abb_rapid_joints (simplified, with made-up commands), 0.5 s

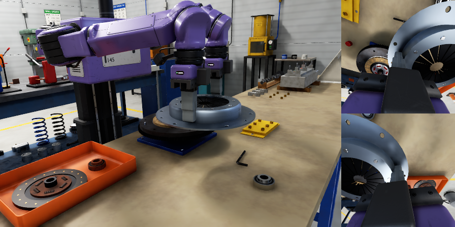R joints 85 27 103 59 -59 -121 58, 645 -214 189, -1 -3 -100, 24 -97 2, 0. L joints 106 -1 62 55 -32 -95 91, 595 -12 188, 0 3 -100, 24 -97 -3, 0. Torso joints 788. Base. Camera 997 -664 361, -65 71 -28, 75 66 -5
T_ROB_R: MoveAbsJ [84.9,26.9,103.1,58.7,-59.3,-121.0,58.2], v10, fine, tool0;
T_ROB_R: g_MoveTo 0.0;
T_ROB_L: MoveAbsJ [106.4,-1.0,62.4,54.5,-32.4,-95.0,91.3], v10, fine, tool0;
T_ROB_L: g_MoveTo 0.0;
Set_torso [788.5];
Set_base [0.0,0.0,0.0];

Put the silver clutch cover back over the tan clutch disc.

T_ROB_R: MoveAbsJ [85.3,29.0,102.7,65.7,-57.1,-120.6,62.3], v60, fine, tool0;
T_ROB_R: g_MoveTo 0.3;
T_ROB_L: MoveAbsJ [109.0,1.7,62.6,60.8,-32.4,-92.6,93.7], v60, fine, tool0;
Set_torso [789.4];
Set_base [-0.1,0.0,0.0];
